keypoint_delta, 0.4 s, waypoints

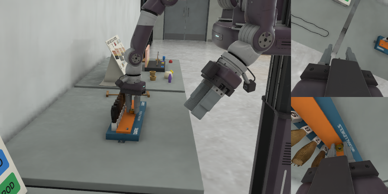R -41 424 1198, 1 100 1, 91 0 -42, 26. L 127 240 698, -61 79 -11, -18 -1 98, 46. Base. Camera 474, 1 29 96, 100 -3 0

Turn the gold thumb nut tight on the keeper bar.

R499499497516499506480500495 L500500500500500499500500499 B500500500
